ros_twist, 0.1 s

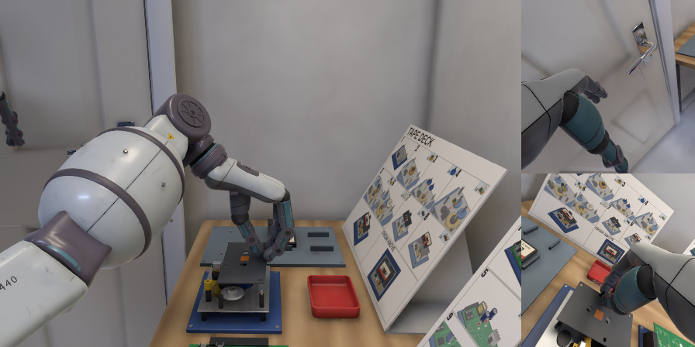R 437 -637 901, 2 -8 -100, 29 -95 9, 0, tips 22 48 153, 31 67 154, 6 66 155. L 411 -63 1054, 0 0 -100, -100 0 0, 119, tips 21 13 152, 30 -130 154, 6 -130 154. Camera -201 -844 1215, 92 30 -26, 31 -95 -1

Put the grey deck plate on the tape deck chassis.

right_twist: {linear: {x: -0.003, y: 0.000, z: -0.001}, angular: {x: 0.00, y: 0.00, z: 0.00}}
right_gripper: {position: 0.000}
right_thumb: {thumb_x: 0.000, thumb_y: 0.000, thumb_z: 0.000}
right_index: {index_x: 0.000, index_y: 0.000, index_z: 0.000}
right_middle: {middle_x: 0.000, middle_y: 0.000, middle_z: 0.000}
left_twist: {linear: {x: 0.000, y: 0.000, z: 0.000}, angular: {x: 0.00, y: 0.00, z: 0.00}}
left_gripper: {position: 0.119}
left_thumb: {thumb_x: 0.000, thumb_y: 0.000, thumb_z: 0.000}
left_index: {index_x: 0.000, index_y: 0.000, index_z: 0.000}
left_middle: {middle_x: 0.000, middle_y: 0.000, middle_z: 0.000}
